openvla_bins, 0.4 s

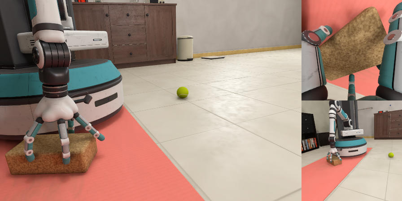R -260 127 551, -7 95 30, -2 30 -95, 138, tips 0 -77 147, 110 -36 132, 45 62 147, -45 62 147, -108 -35 133. Camera 342, -5 -95 -30

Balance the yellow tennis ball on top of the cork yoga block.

162 89 137 128 125 127 223 128 128 128 128 128 128 128 128 128 128 128 128 128 128 128
